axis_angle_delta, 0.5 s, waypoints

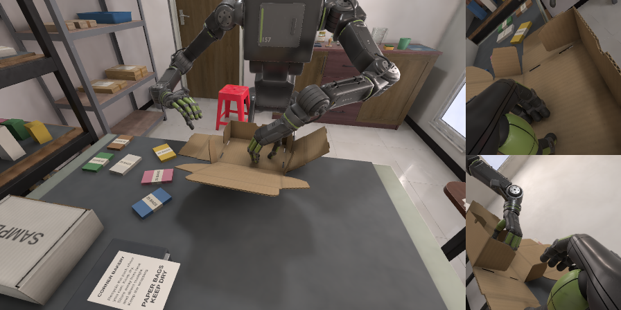R 422 -260 80, 45 62 -64, 36 53 77, 68, tips 15 5 125, 21 88 126, 4 89 125, -13 89 122, -28 91 108. L 506 4 25, 1 -1 -100, -16 99 -2, 24, tips 15 -30 123, 21 -68 124, 4 -71 125, -13 -73 122, -28 -75 109. Base. Camera 1048 18 437, -78 -17 -61, -21 98 -1

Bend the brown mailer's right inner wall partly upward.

right position: 1.5 -1.1 -5.9; rotation: 0.64 -0.03 -0.77 0.3; gripper: 6.9; thumb: 0.0 0.0 0.0; index: 0.0 0.0 0.0; middle: 0.0 0.0 0.0; ring: 0.0 0.0 0.0; little: 0.0 0.0 0.0
left position: -0.2 0.3 -1.1; rotation: 0.71 0.70 -0.06 0.6; gripper: 3.5; thumb: 0.0 0.7 0.2; index: 0.0 -0.3 0.1; middle: 0.0 -0.2 0.1; ring: 0.0 0.0 0.0; little: 0.0 0.0 0.0
base: 0.0 0.0 0.0
